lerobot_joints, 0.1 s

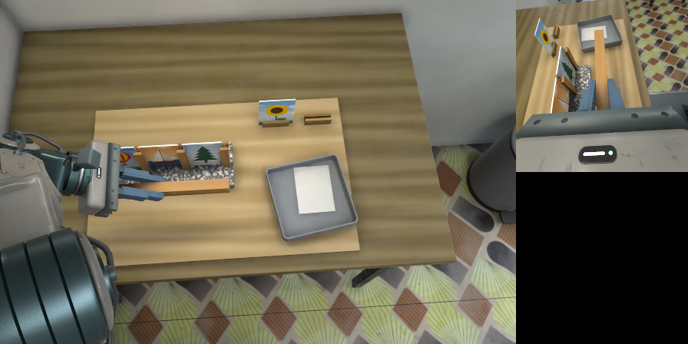R joints 1 36 29 104 -61 86 -33, 533 -1 146, 1 -79 -61, -100 -1 -1, 18. Torso joints 485. Base. Camera 257 -158 893, 37 -2 -93, -6 -100 0
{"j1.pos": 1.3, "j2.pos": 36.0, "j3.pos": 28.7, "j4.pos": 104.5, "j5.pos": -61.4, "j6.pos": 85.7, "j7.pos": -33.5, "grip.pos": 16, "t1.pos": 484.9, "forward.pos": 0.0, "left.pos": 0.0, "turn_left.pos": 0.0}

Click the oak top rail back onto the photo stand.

{"j1.pos": 0.5, "j2.pos": 38.6, "j3.pos": 27.6, "j4.pos": 94.8, "j5.pos": -62.2, "j6.pos": 88.9, "j7.pos": -39.9, "grip.pos": 0, "t1.pos": 484.8, "forward.pos": -0.2, "left.pos": 0.0, "turn_left.pos": 0.0}
